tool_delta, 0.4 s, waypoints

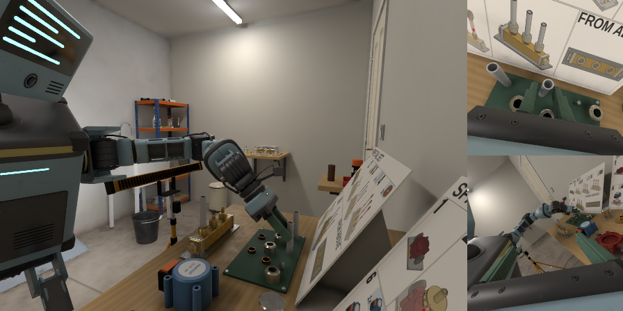R -421 48 241, 65 7 76, 68 39 -62, 110. L 137 266 558, 64 73 -23, -35 0 -94, 28. Camera 324, 0 13 99, 100 0 0

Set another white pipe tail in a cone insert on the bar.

R500500500 L500499515500500500500
